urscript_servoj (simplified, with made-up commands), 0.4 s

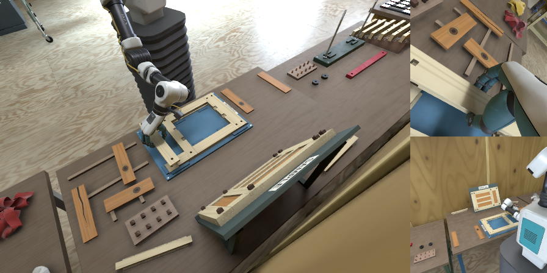R joints 30 16 62 -23 -97 94, 477 -477 893, 0 1 -100, -25 -97 -1, 39, tips 14 19 124, 23 73 125, 6 73 125, -10 42 56, -22 41 51. Torso joints 437. Base. Camera 982 -720 1560, -42 45 -79, 78 63 -6
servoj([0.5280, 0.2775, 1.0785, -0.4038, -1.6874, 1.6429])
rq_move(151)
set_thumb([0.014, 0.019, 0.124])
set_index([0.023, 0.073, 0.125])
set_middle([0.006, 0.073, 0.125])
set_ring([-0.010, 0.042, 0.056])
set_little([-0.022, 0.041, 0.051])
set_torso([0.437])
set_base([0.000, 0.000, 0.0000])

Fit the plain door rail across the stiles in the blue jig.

servoj([0.5275, 0.2766, 1.0810, -0.4059, -1.6895, 1.6427])
rq_move(191)
set_thumb([0.015, 0.039, 0.119])
set_index([0.022, 0.063, 0.123])
set_middle([0.005, 0.063, 0.122])
set_ring([-0.010, 0.043, 0.056])
set_little([-0.021, 0.041, 0.052])
set_base([-0.001, -0.009, -0.0072])
